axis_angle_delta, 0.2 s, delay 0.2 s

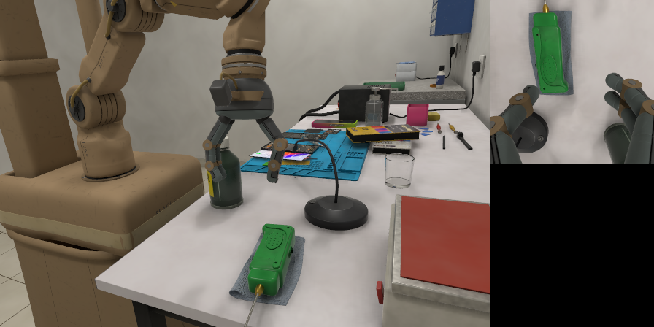R 439 -104 132, 2 -21 -98, -99 -14 1, 62, tips 0 -39 122, 10 37 123, -10 38 123. Camera 626 -484 286, -42 85 -32, 91 42 -8

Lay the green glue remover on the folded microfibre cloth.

done
